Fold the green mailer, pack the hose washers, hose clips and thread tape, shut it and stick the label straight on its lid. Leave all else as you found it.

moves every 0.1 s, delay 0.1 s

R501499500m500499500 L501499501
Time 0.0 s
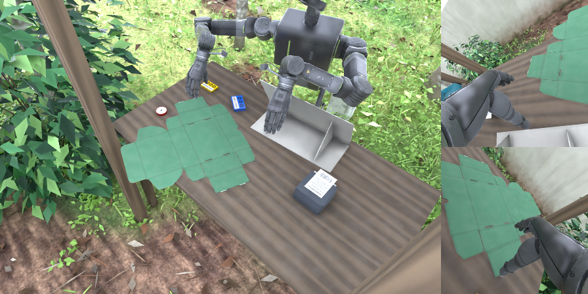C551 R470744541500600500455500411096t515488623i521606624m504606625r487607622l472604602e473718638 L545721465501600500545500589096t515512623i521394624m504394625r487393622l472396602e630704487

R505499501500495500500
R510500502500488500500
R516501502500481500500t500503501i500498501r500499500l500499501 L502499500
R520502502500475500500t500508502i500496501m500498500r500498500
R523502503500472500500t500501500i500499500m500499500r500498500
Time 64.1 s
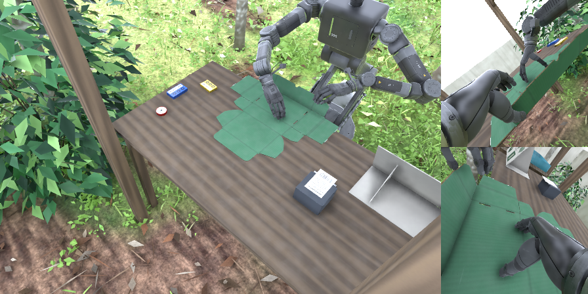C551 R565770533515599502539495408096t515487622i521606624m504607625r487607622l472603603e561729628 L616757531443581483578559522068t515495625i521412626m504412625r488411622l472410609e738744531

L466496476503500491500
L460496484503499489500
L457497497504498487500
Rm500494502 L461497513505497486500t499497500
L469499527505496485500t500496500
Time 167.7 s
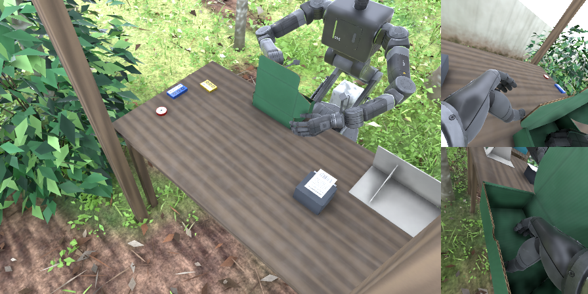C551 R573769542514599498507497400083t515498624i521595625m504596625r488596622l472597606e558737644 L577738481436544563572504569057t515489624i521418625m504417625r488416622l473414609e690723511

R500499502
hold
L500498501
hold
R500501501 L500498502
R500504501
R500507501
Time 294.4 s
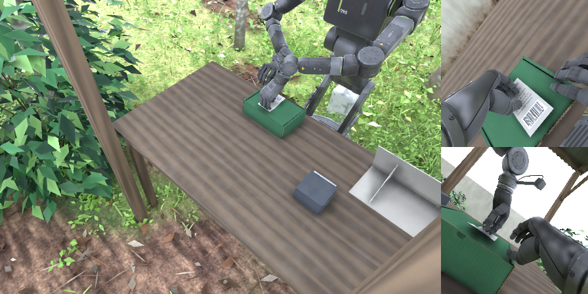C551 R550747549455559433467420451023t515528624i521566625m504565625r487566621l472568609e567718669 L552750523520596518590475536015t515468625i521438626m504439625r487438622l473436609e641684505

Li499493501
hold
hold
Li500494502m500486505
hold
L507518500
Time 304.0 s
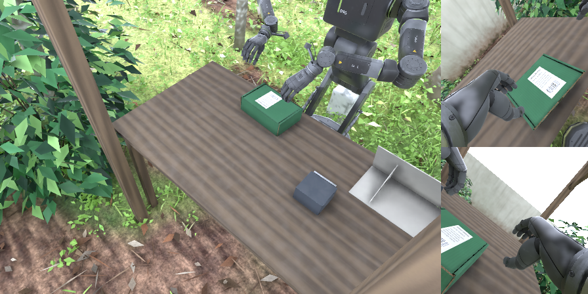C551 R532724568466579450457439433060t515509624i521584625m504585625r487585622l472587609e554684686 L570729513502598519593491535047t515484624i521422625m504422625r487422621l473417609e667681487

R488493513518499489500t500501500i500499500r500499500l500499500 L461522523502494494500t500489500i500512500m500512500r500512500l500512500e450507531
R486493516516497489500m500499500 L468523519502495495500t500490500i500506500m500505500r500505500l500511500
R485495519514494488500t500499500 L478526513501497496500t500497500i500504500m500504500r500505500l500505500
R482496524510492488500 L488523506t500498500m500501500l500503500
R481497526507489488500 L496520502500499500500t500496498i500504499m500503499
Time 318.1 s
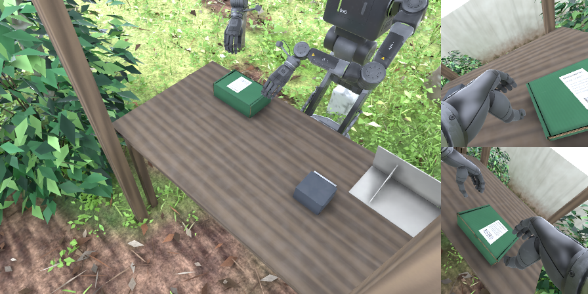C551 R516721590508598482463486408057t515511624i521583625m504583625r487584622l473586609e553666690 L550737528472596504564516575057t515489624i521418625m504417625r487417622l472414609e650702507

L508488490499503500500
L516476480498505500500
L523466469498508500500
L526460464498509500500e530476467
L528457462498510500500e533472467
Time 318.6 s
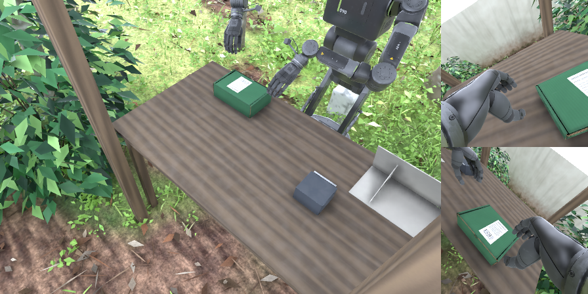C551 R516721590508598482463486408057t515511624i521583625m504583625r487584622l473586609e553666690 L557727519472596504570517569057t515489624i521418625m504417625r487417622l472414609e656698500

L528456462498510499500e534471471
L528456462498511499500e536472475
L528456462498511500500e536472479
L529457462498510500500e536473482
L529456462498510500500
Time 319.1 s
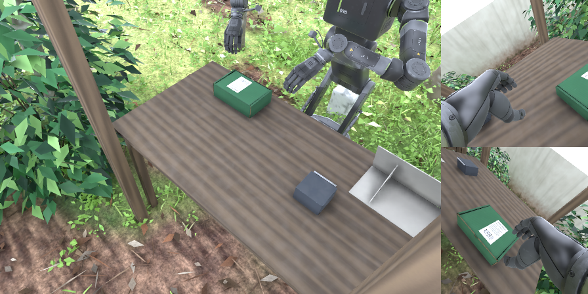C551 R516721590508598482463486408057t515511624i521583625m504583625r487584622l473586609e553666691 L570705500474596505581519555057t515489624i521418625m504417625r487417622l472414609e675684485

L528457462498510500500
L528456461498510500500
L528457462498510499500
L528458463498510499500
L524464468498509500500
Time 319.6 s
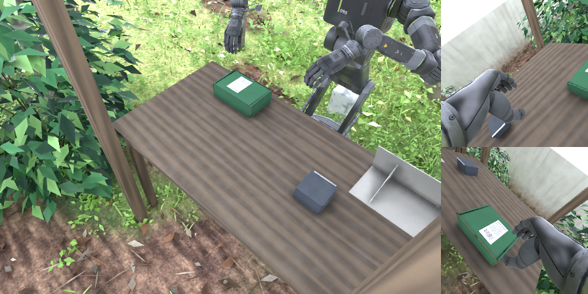C551 R516721590508598482463486408057t515511624i521583625m504583625r487584622l473586609e553666691 L584683480476597506590520539057t515489624i521418625m504417625r487417622l472414609e690671480

L520471475498507500500
L512483486499504500500
L505493495
hold
hold
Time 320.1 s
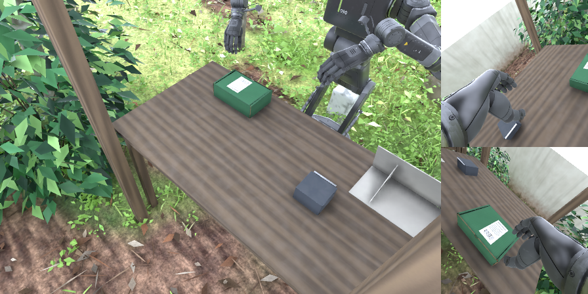C551 R516721590508598482463486408057t515511624i521583625m504583625r487584622l473586609e553666691 L591673471476597507593521531057t515489624i521418625m504417625r487417622l472414609e695666479

hold
B503506501
B508516502
B513528504
B518540505
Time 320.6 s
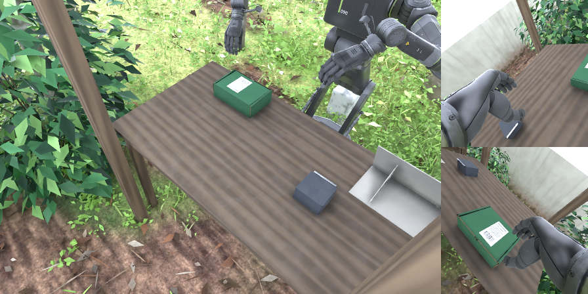C551 R516721588508598481463485408057t515511624i521583625m504583625r487584622l473586609e553666687 L591673470476597506593521531057t515489624i521418625m504417625r487417622l472414609e696666476

B522548506
B525555507
B527559508
B527560508
B527559508
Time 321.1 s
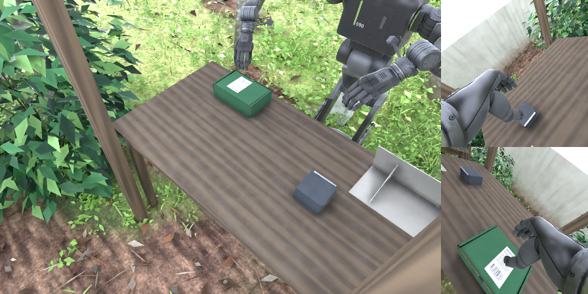C551 R528721553508598482466486407057t515511624i521583625m504583625r487584622l473586609e561666658 L606674436476597506592521534057t515489624i521418625m504417625r487417622l472414609e709667451

B525555507
B522549506
B519541505
B515531505
B509518503
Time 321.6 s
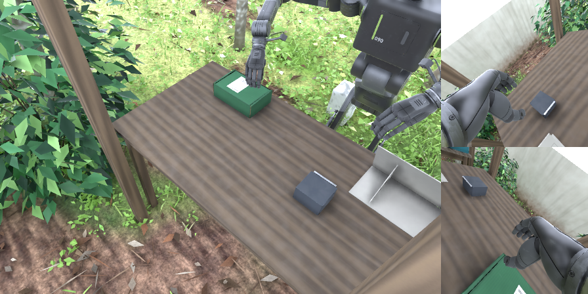C551 R538721524508598483468486406057t515511624i521583625m504583625r487584622l473586609e569666628 L618674409476597506591521535057t515489624i521418625m504417625r487417622l472414609e722666424

B503508501
hold
hold
hold
hold
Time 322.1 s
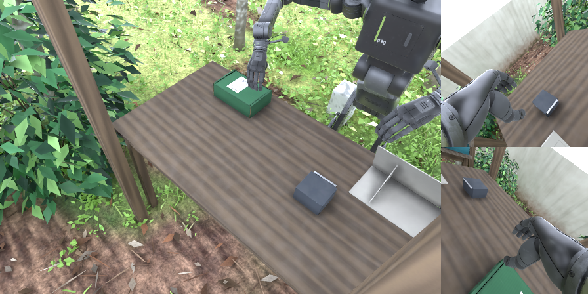C551 R539721521508598482468486406057t515511624i521583625m504583625r487584622l473586609e571666623 L620673406476597505591521536057t515489624i521418625m504417625r487417622l472414609e724666419

hold
hold
hold
hold
R513500491500503495500
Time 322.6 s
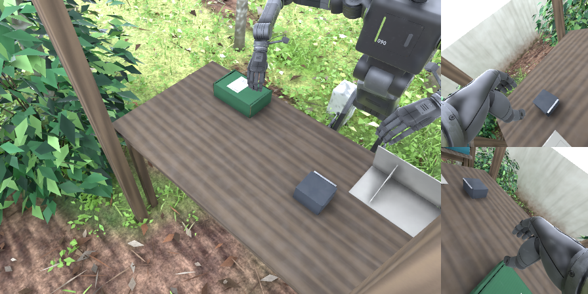C551 R539721519509598482469486406057t515511624i521583625m504583625r487584622l473586609e571666622 L621674405476597505591521536057t515489624i521418625m504417625r487417622l472414609e724666419

R526501478499505490500
R538502466499507486500
R543503461499509483500
R548503458499510481500
R549504459499510481500
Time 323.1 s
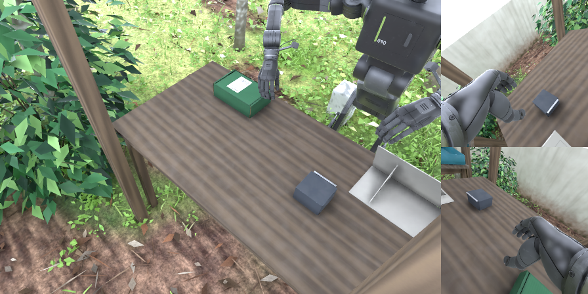C551 R555722505528594479456493411057t515511624i521583625m504583625r487584622l473586609e567671615 L621674405476597505591521536057t515489624i521418625m504417625r487417622l472414609e724666419

R549503459498510481500
R549504460498510481500e492518466
R548504459499510481500
R548504459499510481500
R549504459499511481500
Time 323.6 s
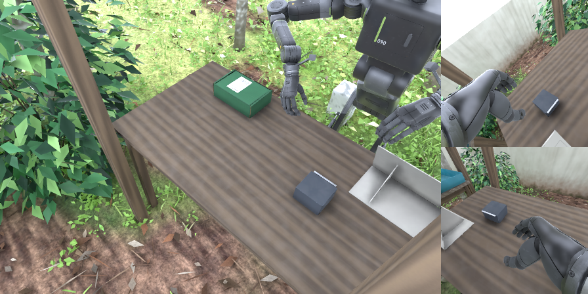C551 R581724483553579470441509420057t515511624i521583625m504583625r487584622l473586609e563680598 L621674405476597505591521536057t515489624i521418625m504417625r487417622l472414609e724667419

R549504459498511481500
R548504460498510481500
R548505460499510481500
R549505460499510481500e519533457
R548505461498510481500e524533459
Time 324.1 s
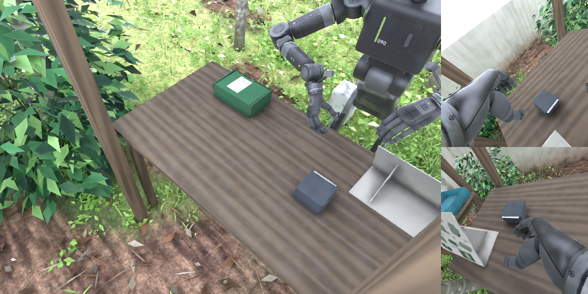C551 R607726461570557457434529431057t515511624i521583625m504583625r487584622l473586609e566697577 L621673405476597505591521536057t515489624i521418625m504417625r487417622l472414609e724667419

R548505461498510481500e530534460
R548505462499510482500e535535461
R542504467499509484500e535530467
R533503474499507488500e531523475
R519501486499505493500e519513486
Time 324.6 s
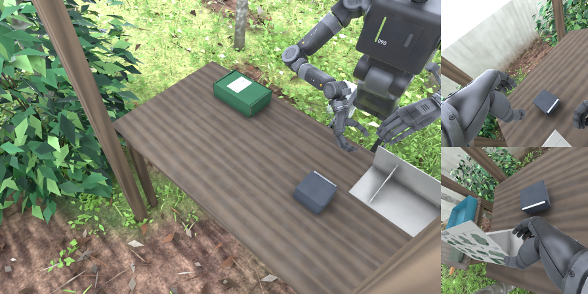C551 R630728440576533444436548441057t515511624i521583625m504583625r487584622l473585609e581713557 L621674405476597505591521536057t515489624i521418625m504417625r487417622l472414609e725667419

R506500497e507505495
Re501501500
R499499502
hold
hold
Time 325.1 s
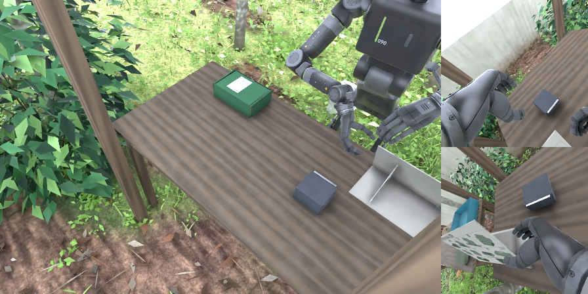C551 R633729438575530441436550442057t515511624i521583625m504583625r487584622l473585609e586717553 L621673405476597505591521536057t515489624i521418625m504417625r487417622l472414609e724666419

hold
hold
R499499502
hold
hold
hold
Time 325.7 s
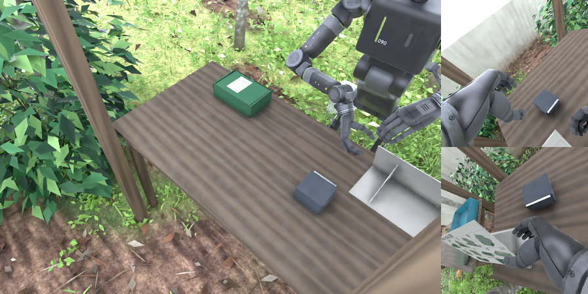C551 R633729438575530441435550442057t515511624i521583625m504583625r487584622l473585609e586717553 L621674405476597505591521536057t515489624i521418625m504417625r487417622l472414609e725666419

R505499496t500502500i500499500r500498500l500498500
R511500490500499499500t500508500i500496500m500498500r500494500l500495500
R516501484t500505500i500495500m500495500r500495500l500496500
R518502481500499500500t500504500i500495500m500495500r500495500l500496500
R519502480500499500500t500503500i500495500m500495500r500496500l500496500
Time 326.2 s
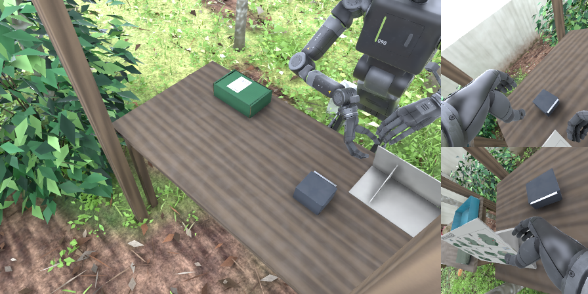C551 R637729433576529442437551442048t515516624i521579625m504580625r487579622l473581609e589717549 L621674405476597505591521536057t515489624i521418625m504417625r487417622l472414609e725666419

R518502481500498500500t500504500i500495500m500495500r500495500l500496500
R516502484t500504500i500496500m500495500l500496500
R513501487t500504500m500499500e509497484
R508500493t501511498i500494499m500498499
Rt500501500i500499500m500499500
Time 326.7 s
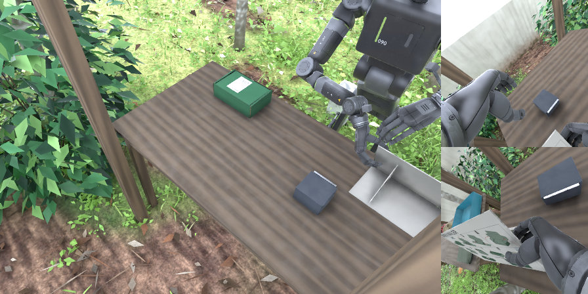C551 R646731423578529444438551440037t515522624i521573625m504574625r487573622l473575609e596717539 L621674405476597505591521536057t515489624i521418625m504417625r487417622l472414609e724666419

R499499502500500500500t500497500
Rt499495501
Ri500501500
Rt500502500i500498500m500498500r500497500l500498500
Rt500505500i500496500m500495500r500495500l500496500
Rt500505500i500496500r500495500l500496500
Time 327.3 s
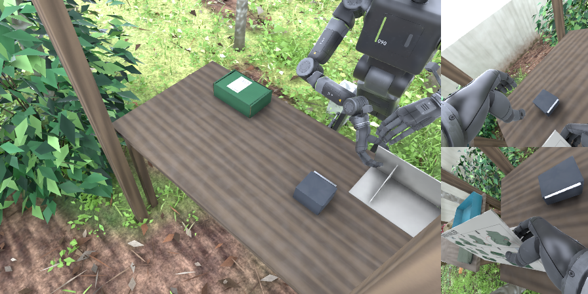C551 R646731423578529444438551441035t515522624i521572625m504572625r487573622l473575609e596717538 L621674405476597505591521536057t515489624i521418625m504417625r487417622l472414609e724666419

Rt500504500i500496500m500495500r500495500l500496500
Rt500504500i500496500m500495500r500495500l500495500
Rt500504500i500496500m500495500r500495500l500495500
Rt500504500i500496500m500495500r500495500l500495500
Rt500504500i500496500m500495500r500495500l500494500
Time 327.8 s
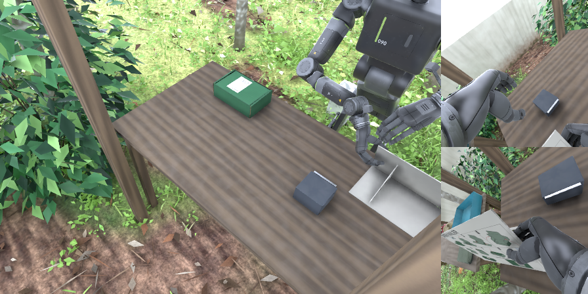C551 R646731423578529444438551441021t515529624i521565625m504564625r487564622l473567609e596717538 L621674405476597505591521536057t515489624i521418625m504417625r487417622l472414609e724667419

Rt500504500i500496500m500495500r500495500l500494500
Rt500504500i500495500m500495500r500495500l500494500
Rt500504500i500495500m500495500r500495500l500494500
Rt500505500i500495500m500495500r500494500l500494500
Rt500505500i500495500m500495500r500495500l500495500
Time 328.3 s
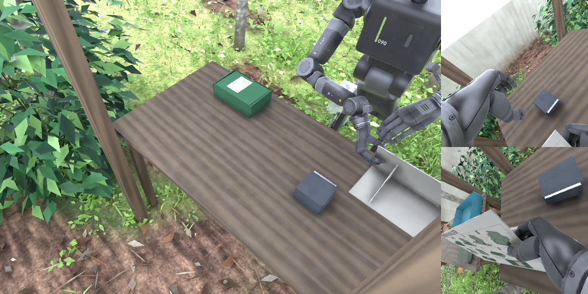C551 R646731423578529444438551441007t515535624i521558625m504556625r487556622l472558610e596717538 L621674405476597505591521536057t515489624i521418625m504417625r487417622l472414609e724667419

Rt500505500i500495500m500495500
Rt500505498i500498499m500499499l500497500
Rt501516494i500493497m500497498r501496498
Rt503526488i499489494m500494496r501495498
Rt503528486i499487494m501492496l501497499
Rt503528486i499487494m501492496r501495498
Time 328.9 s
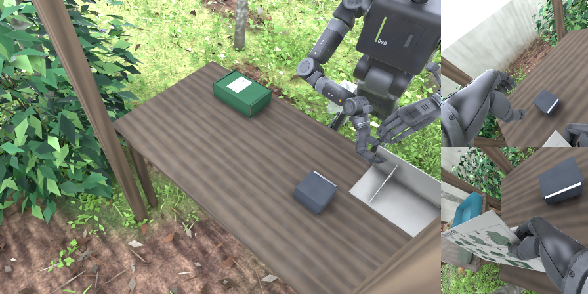C551 R646731423578529444438551440000t515540624i520552624m504553625r487552622l472552610e596717538 L621674405476597505591521536057t515489624i521418625m504417625r487417622l472414609e724667419

Rt503528487
hold
hold
R499498502
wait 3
R492499509
R484499517
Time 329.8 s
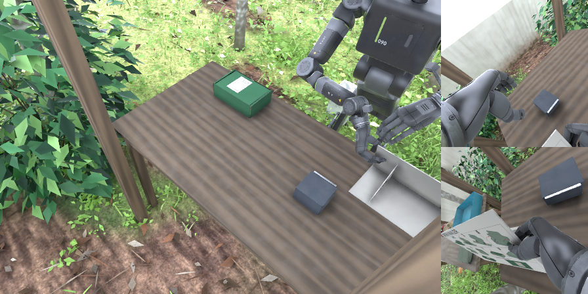C551 R646731423578529444438551440000t515540624i521552624m504552625r487552622l472552610e596717538 L621674405476597505591521536057t515489624i521418625m504417625r487417622l472414609e724667419

R475499524501499499500
R472499528
R469499530500499500500i499488495r501494497l502497499e475493530
R470499530500499500500e475491531
R471499529e477489530
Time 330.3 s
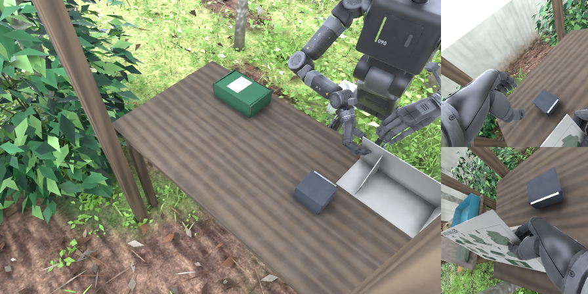C551 R634731435578529445439551440000t515540624i520552624m504552625r487552622l472552610e586716551 L621674405476597505591521536057t515489624i521418625m504417625r487417622l472414609e724666419

R470499530501499499500
R470499530
R469499530500499499500
R470499530500498500500
R470499530
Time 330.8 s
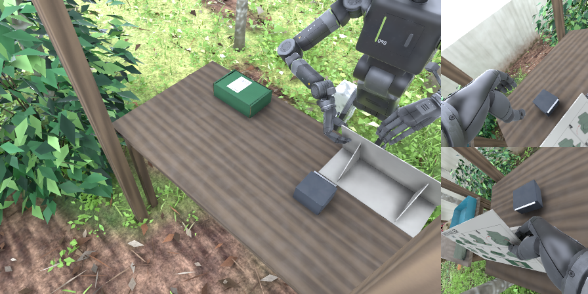C551 R619731450579529446440551438000t515539624i520552625m504552625r487552622l472551610e576710567 L621674405476597505591521536057t515489624i521418625m504417625r487417622l472414609e725666419

R471499529501499500500
R470499529501499499500e486479529
R469499530e487478529
R469499530500499500500
R471499530501498500500
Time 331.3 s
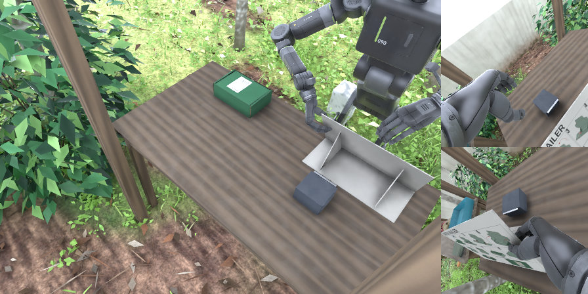C551 R603731465580529448441551437000t515540624i520552625m504552625r487552622l472551610e569701584 L621674405476597505591521536057t515489624i521418625m504417625r487417622l472414609e725667419

R471499529
R470499529
R470499529500499499500
R471499529
R471499529501499500500
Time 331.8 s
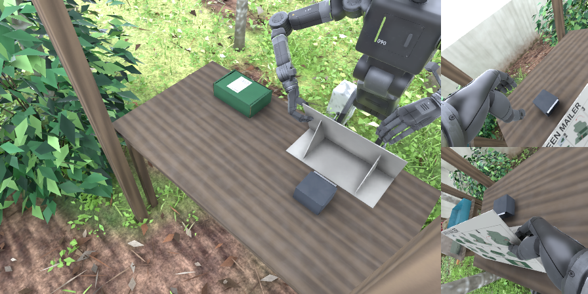C551 R587731480581529450442551436000t515540624i520552625m504552625r487552622l472551610e568694598 L621673405476597505591521536057t515489624i521418625m504417625r487417622l472414609e724667419

R470499530501499500500
R471499529501498500500
R471499529
R471499529500499500500
R471499529
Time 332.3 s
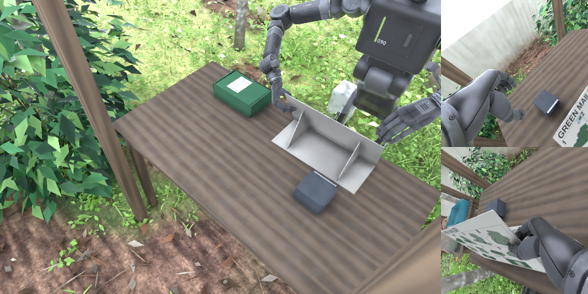C551 R572731495582529452444551435000t515540624i520552625m504552625r487552622l472551610e570690608 L621673405476597505591521536057t515489624i521418625m504417625r487417622l472414609e724667419

R471499529501499499500e501491509
R471499529501499500500e500491507
R471499528501499500500e500493506
R476500525501499500500
R481499520
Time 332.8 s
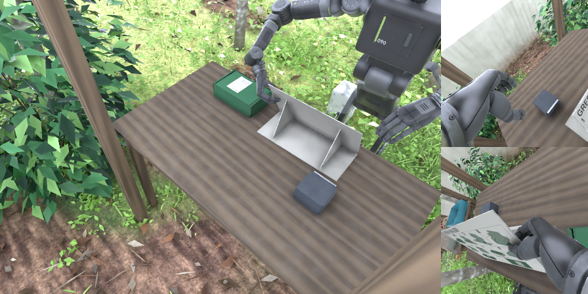C551 R557731510583529453445551434000t515540624i520552625m504552625r487552622l472551610e571687614 L620674405476597505591521536057t515489624i521418625m504417625r487417622l472414609e724667419

R489499512
hold
Rt504528487i501489495r501495498l501497499
hold
hold
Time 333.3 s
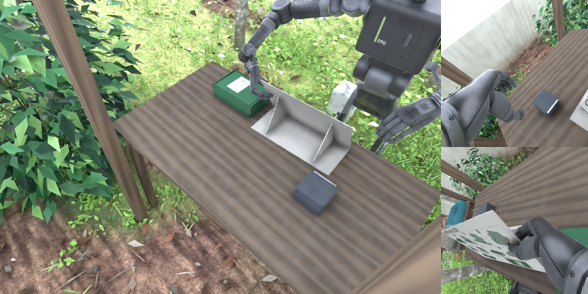C551 R551731515584529453445551433000t515540624i520552625m504552625r487552622l472551610e571686614 L620673405476597505591521536057t515489624i521418625m504417625r487417622l472414609e724667419

Ri498491496
R503499499
R504499498
hold
hold
hold
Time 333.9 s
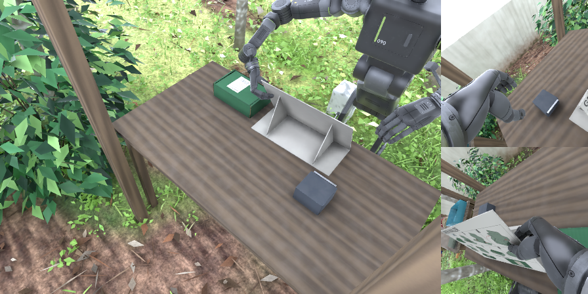C551 R552731515584529453445551433000t516539624i521552625m504552625r488552622l472551610e571686614 L620673405476597505591521536057t515489624i521418625m504417625r487417622l472414609e724667419

Rt501515494i500495498m500496498r500497499l501499499
Rt500501500i500499500m500499500r500499500l500500501
Rt500499500i500501500m500501500r500501500l500501500
Rt500499500i500502500m500502500r500502500l500502500
Rt500499500i500503500m500503500r500503500l499504500
Rt500498500i500503500m500503500r500503500l500503500
Rt500492499i500509500m500509500r500510500l500511500
Rt500490500i500511501m500511500r501508499l500514499
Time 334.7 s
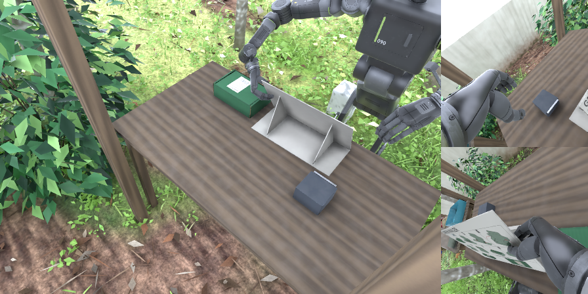C551 R552731515584529454445551434004t516536625i521555625m504555625r487555622l472555610e571686614 L621673405476597505591521536057t515489624i521418625m504417625r487417622l472414609e724667419

Ri500510501m500510500r501508499
Rr500506500l500507499
Ri500502500l500503500
hold
hold
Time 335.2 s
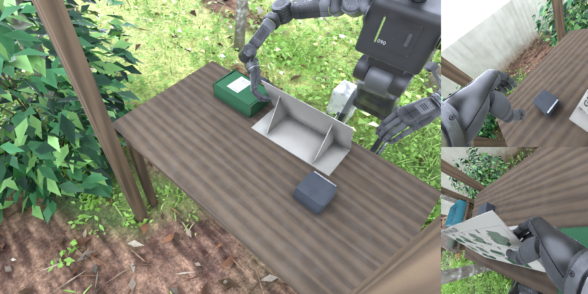C551 R552731515584529453445551434026t516526625i521567626m504568625r488567622l472570609e571686614 L620673405476597505591521536057t515489624i521418625m504417625r487417622l472414609e724667419

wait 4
R501498501500499500500
hold
hold
hold
R492499508499501500500i500501500r500501500l500501500
R482499516t499498500i500502500m500502500r500503500l500502500
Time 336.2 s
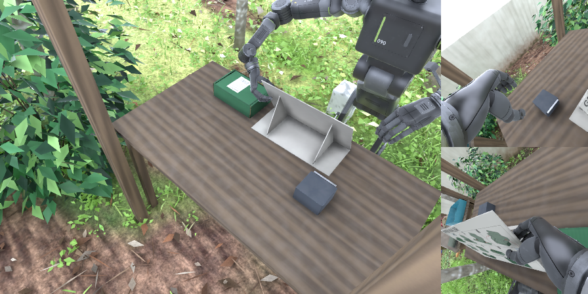C551 R552731515584529454446551433026t516526625i521567626m504568625r488567622l472570609e571686614 L620673405476597505591521536057t515489624i521418625m504417625r487417622l472414609e724667419

R473499524i500502500
R471497529i500502500l500502500
R478489530t500497500i500503500m500503500r500503500l500503500
R489480530t500498500i500502500m500502500r500502500l500502500
R500471530t500495500i500505500m500505500r500505500l500505500
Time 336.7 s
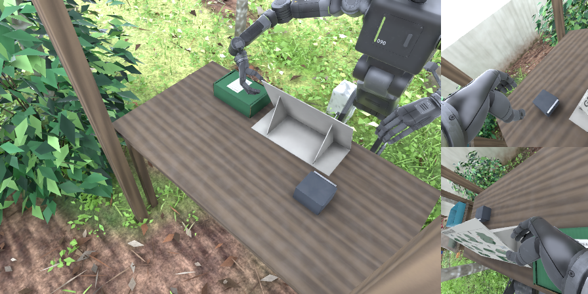C551 R539729528584528453445551434033t515523625i521571626m504571625r488572622l473573609e571685615 L620674405476597505591521536057t515489624i521418625m504417625r487417622l472414609e724667419

R509465530t500498500i500502500m500502500r500501500l500502500
R514463529t500494500i500506500m500506500r500506500l500506500
R514463529t500498500i500501500m500501500r500501500l500501500
R512467525t500494500i500506500m500506500r500506500l500506500
R509473519l500504500
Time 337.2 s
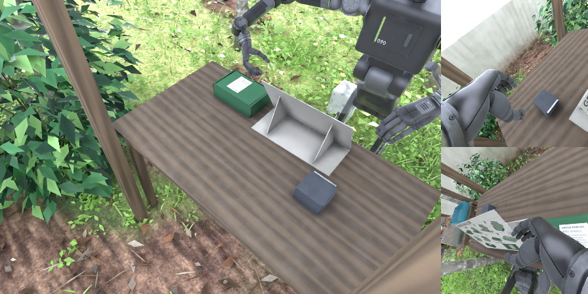C551 R543711543583529453445551434043t515518625i521576626m504576625r487577622l473579609e575667628 L621673405476597505591521536057t515489624i521418625m504417625r487417622l472414609e724667419

R506485510
hold
hold
hold
hold
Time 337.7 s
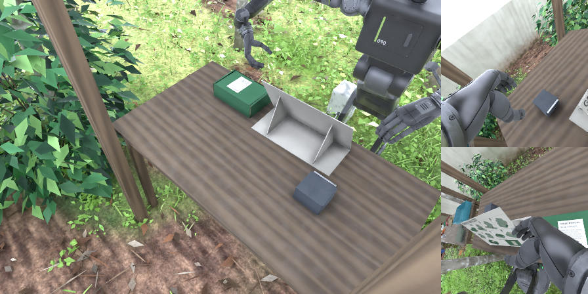C551 R545706547584529453445551434052t514514625i521580626m504581625r487581622l473583609e578658631 L620673405476597505591521536057t515489624i521418625m504417625r487417622l472414609e724667419

hold
hold
hold
hold
hold
